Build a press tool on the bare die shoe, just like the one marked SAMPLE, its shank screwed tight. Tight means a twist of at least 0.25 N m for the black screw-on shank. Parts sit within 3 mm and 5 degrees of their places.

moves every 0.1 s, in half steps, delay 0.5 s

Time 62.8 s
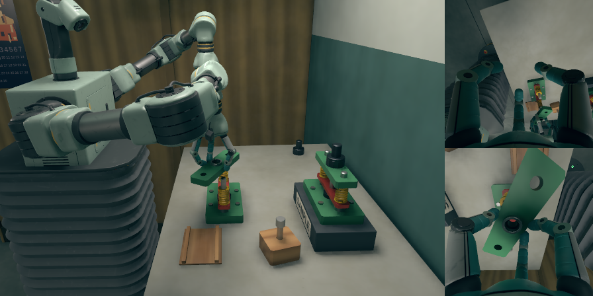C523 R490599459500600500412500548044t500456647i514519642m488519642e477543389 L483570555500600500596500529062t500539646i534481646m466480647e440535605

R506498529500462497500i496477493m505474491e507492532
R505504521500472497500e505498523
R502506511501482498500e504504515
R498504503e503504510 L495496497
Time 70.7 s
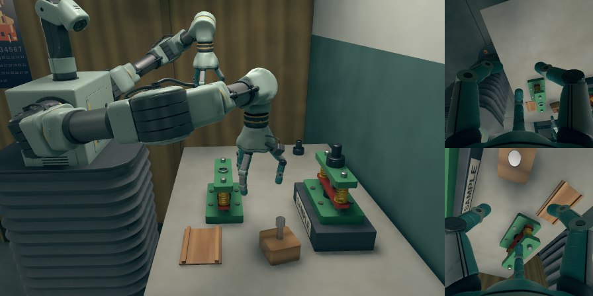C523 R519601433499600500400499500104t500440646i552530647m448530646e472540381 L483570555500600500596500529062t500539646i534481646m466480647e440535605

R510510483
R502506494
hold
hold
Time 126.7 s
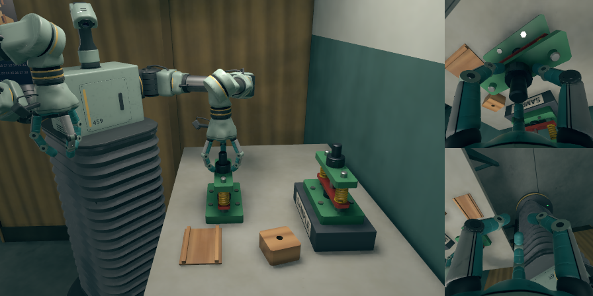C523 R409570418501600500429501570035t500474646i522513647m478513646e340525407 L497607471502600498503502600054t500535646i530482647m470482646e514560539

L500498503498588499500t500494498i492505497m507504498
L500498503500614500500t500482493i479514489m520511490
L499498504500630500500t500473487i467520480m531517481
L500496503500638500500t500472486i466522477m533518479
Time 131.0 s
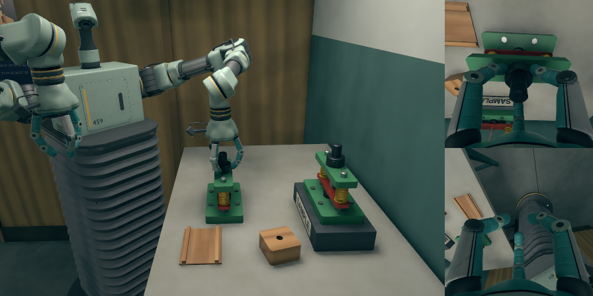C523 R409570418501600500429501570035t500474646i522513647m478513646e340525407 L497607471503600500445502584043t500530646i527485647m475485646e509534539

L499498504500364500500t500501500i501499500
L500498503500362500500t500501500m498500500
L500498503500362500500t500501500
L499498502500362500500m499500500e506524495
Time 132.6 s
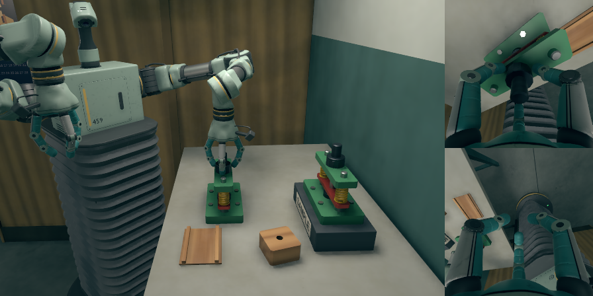C523 R409570418501600500429501570035t500474646i522513647m478513646e340525407 L497607471497600501502501400053t500535646i530483647m470483646e512543539

L499498502500360500500
L499498502500362500500
L499498502500364500500
L499498502500374500500
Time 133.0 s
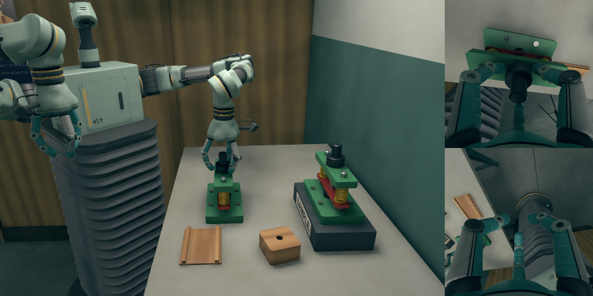C523 R409570418501600500429501570035t500474646i522513647m478513646e340525407 L497607471497600499572502431053t500535646i530483647m470483646e513547541

L498498503500392500500
L498496503500428500500
L498498503500462500500
hold
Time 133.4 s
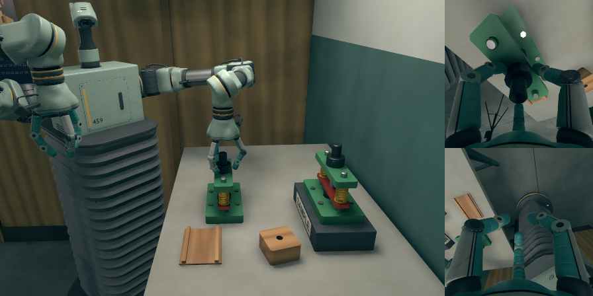C523 R409570418501600500429501570035t500474646i522513647m478513646e340525407 L497607471498600498600502503053t500535646i530483647m470483646e514552541

hold
hold
hold
Lt500495500i495502500m504502500
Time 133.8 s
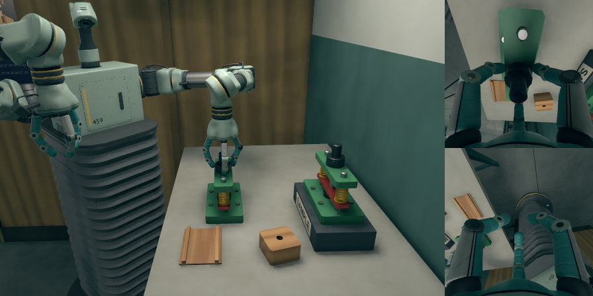C523 R409570418501600500429501570035t500474646i522513647m478513646e340525407 L497607471500600497579502561053t500535646i530483647m470483646e514555541

hold
Li495502500
L499496502500504500500t500496500i496503500m504502500
L499496502500524500500t500501500i500501500m504502500
L500498503500552500500t500496499i493504498m505503499
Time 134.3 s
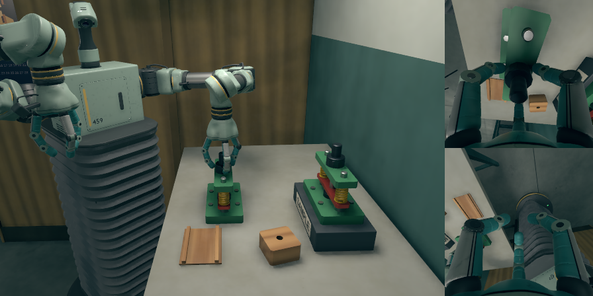C523 R409570418501600500429501570035t500474646i522513647m478513646e340525407 L497607471500600497575502566053t500534646i530483647m470483646e514555541

L500498503500584500500t500484494i480512490m519510491
L500498503500608500500t500474488i468519480m530516482
L500498503500622500500t500472486i466522477m533518479
L500496503500630500500
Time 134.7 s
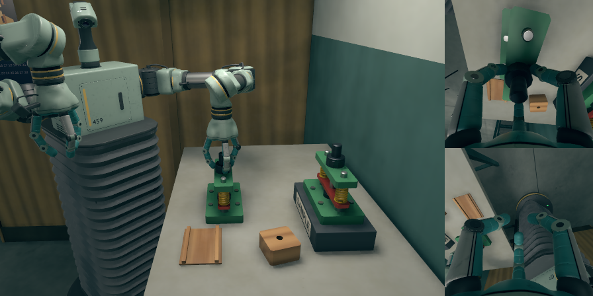C523 R409570418501600500429501570035t500474646i522513647m478513646e340525407 L497607471500600497576502565044t500530647i526485647m474485647e514555541

L499496502500632500500
L499496502499632502500
L499496502499632502500
L500496503499632502500
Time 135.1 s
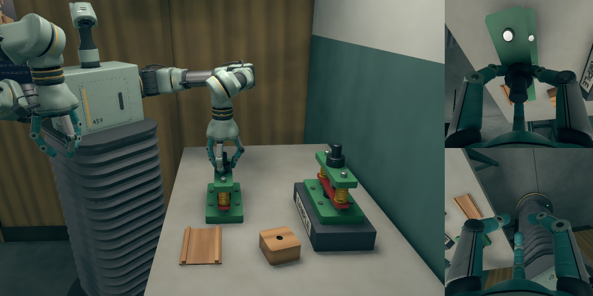C523 R409570418501600500429501570035t500474646i522513647m478513646e340525407 L497607471499600498597502523040t500528646i524485646m475486646e514553541

L500496503498632499500
L500496503498632499500
L500496503500632500500
L500496503500632500500i468523478m534517479
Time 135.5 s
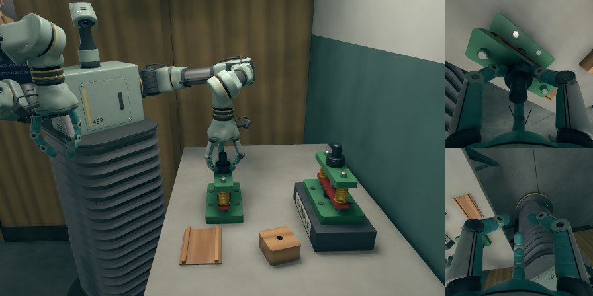C523 R409570418501600500429501570035t500474646i522513647m478513646e340525407 L497607471497600499587502451040t500527645i524485646m475487646e513549540

L500496503500632500500
L499496504500630500500
L500496503500618500500
L500496503500602500500
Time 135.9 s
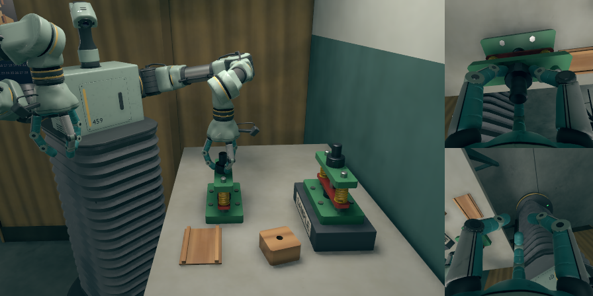C523 R409570418501600500429501570035t500474646i522513647m478513646e340525407 L497607471498600501531502405040t500527645i523485646m475487646e512545540

L500496503500568500500
hold
L500496503500514500500
hold
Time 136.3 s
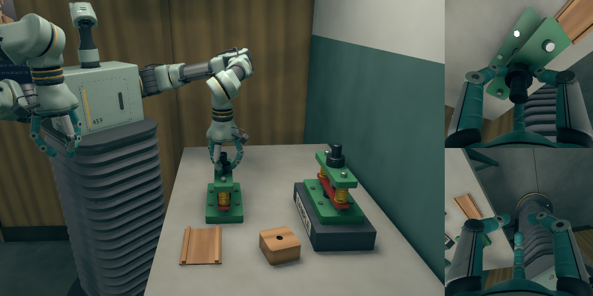C523 R409570418501600500429501570035t500474646i522513647m478513646e340525407 L497607471499600503458502409040t500527646i524485646m476487646e511541539

hold
hold
L500496503500518500500
L500496503500538500500
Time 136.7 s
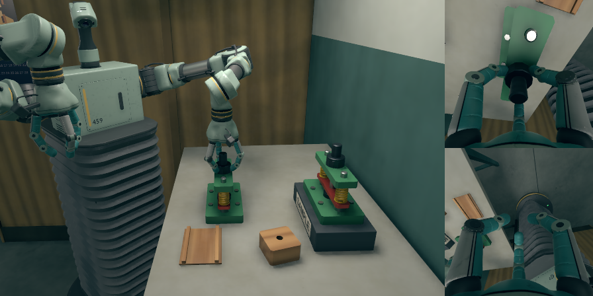C523 R409570418501600500429501570035t500474646i522513647m478513646e340525407 L497607471500600503428502431040t500527646i524485646m476486646e511539538

L500496503500554500500
L500496503500560500500i469523478m534516479
L500496503500560500500
L500496503500560500500
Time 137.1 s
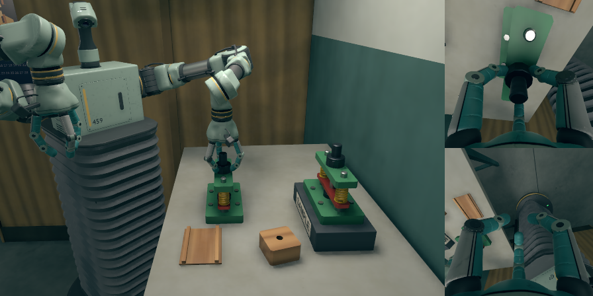C523 R409570418501600500429501570035t500474646i522513647m478513646e340525407 L497607471500600503427502432040t500527646i524485646m476486646e511539538

L500496503500560500500
L500496503500562500500
L500496503500562500500
L500496503500562500500
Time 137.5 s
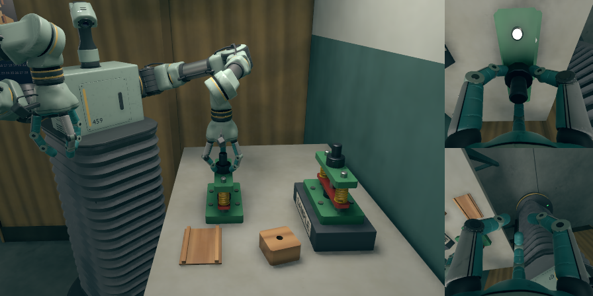C523 R409570418501600500429501570035t500474646i522513647m478513646e340525407 L497607471500600503410502456040t500527646i524485646m476486646e510538538

L500496503500562500500
L500496503500562500500
L500496503500562500500
L500496503500562500500
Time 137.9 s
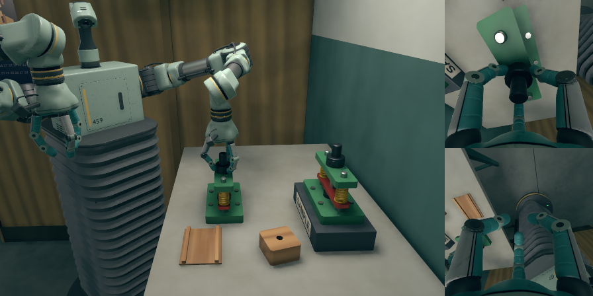C523 R409570418501600500429501570035t500474646i522513647m478513646e340525407 L497607471501600503401502489040t500528646i524486646m476486646e510537538

L500496503500562500500
L500496503500560500500
L500496503498550499500i470525478m535514479
L500496503498538499500
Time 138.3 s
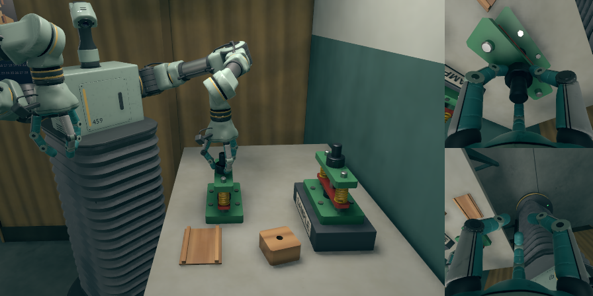C523 R409570418501600500429501570035t500474646i522513647m478513646e340525407 L497607471502600502403501523040t500528646i524485646m476487646e510536538

L499498504500486500500i472527479m537512479
hold
hold
hold
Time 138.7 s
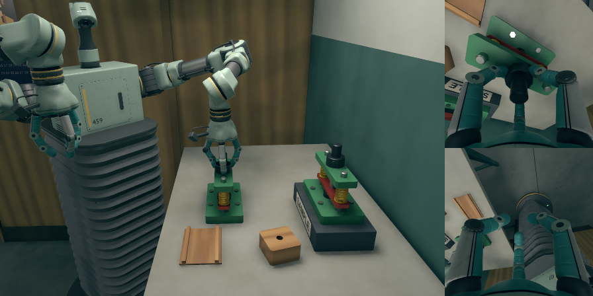C523 R409570418501600500429501570035t500474646i522513647m478513646e340525407 L497608471502600501416501554040t500528646i522484646m474488646e509535538

hold
Lt500486495i483513492m519508492
Lt500501500i499500500m500501500
Lt500502500i501499500m499500500
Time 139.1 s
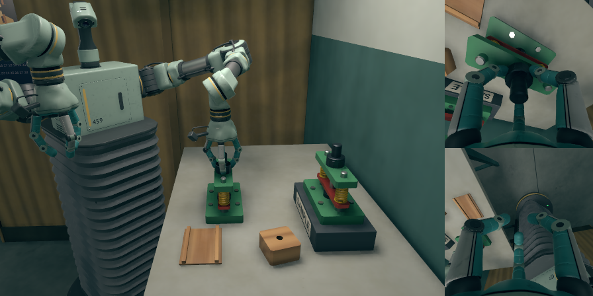C523 R409570418501600500429501570035t500474646i522513647m478513646e340525407 L497608471502600501415501552040t500528646i524485646m476487646e509535538

L500496503t500502500i502499500m498499500
L500484503t500503500i503499500m498498500
L500464503t500508500i507497500m493495500
L499432504t500517500i514492500m486491500
L499406509i513493500m487492500
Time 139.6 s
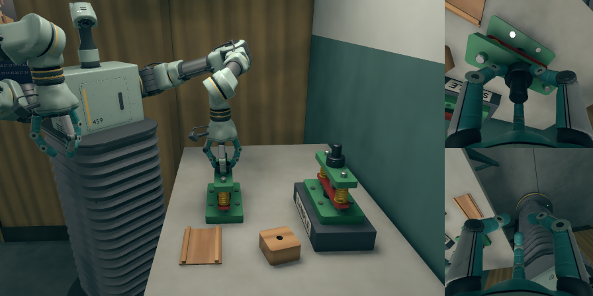C523 R409570418501600500429501570035t500474646i522513647m478513646e340525407 L497607471502600501414501551041t500529646i525485646m475486646e509535538

L503390524499500502500
L506390543498500503500
L513398568t500501501
L518408589498500503500
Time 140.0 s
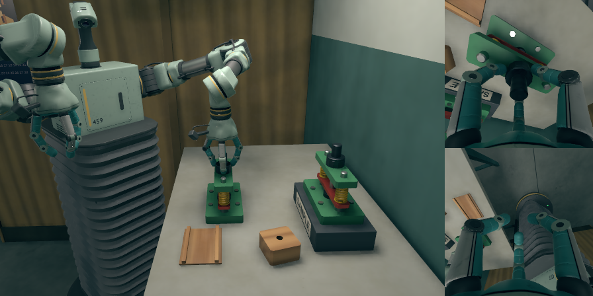C523 R409570418501600500429500570035t500474646i522513647m478513646e340525407 L497606471502600502414501551050t500533646i529483647m472484646e509534538

L520416600
L521424598
L516438580
L510454559502500501500
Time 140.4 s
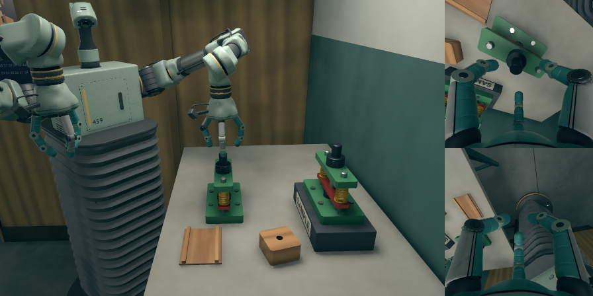C523 R409570418501600500429501570035t500474646i522513647m478513646e340525407 L498590473502600501414501551079t500548646i541476647m459476646e507525543

L504472532
L501486516
hold
hold
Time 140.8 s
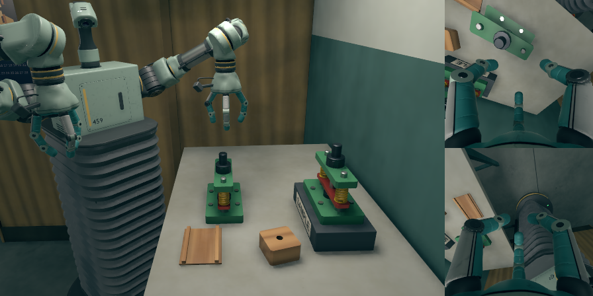C523 R409570418501600500429501570035t500474646i522513647m478513646e340525407 L501575488501600499414501551080t500548647i541476647m459476646e507518559

hold
L498498503
hold
hold
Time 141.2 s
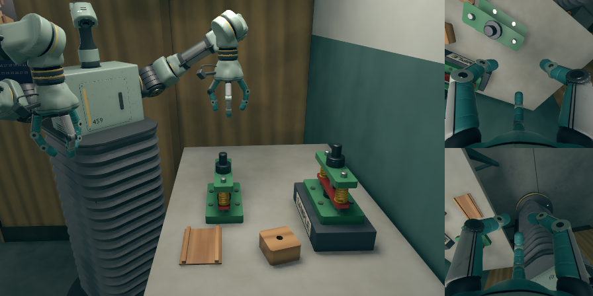C523 R409570418501600500429501570035t500474646i522513647m478513646e340525407 L503570495500600500414500552080t500548647i541476647m459476646e506516566

hold
hold
hold
hold
